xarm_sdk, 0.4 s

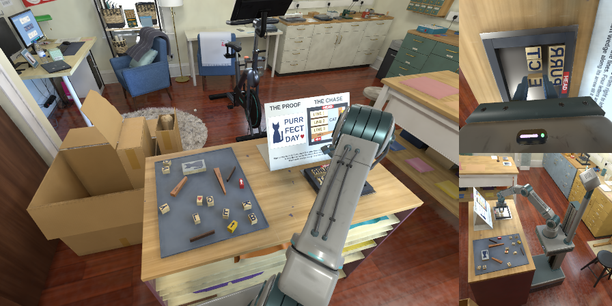R 474 -470 52, -1 1 -100, 100 0 -1, 29. Base. Camera 4 126 719, 72 -21 -67, -29 -96 0
arm.set_servo_cartesian([473.7, -470.3, 51.6, -179.6, -0.5, 89.9])
arm.set_gripper_position(224)
base.move(0.0, 0.0, 0.0)

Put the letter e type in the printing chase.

arm.set_servo_cartesian([473.5, -465.4, 32.0, -179.7, -0.4, 89.9])
arm.set_gripper_position(0)
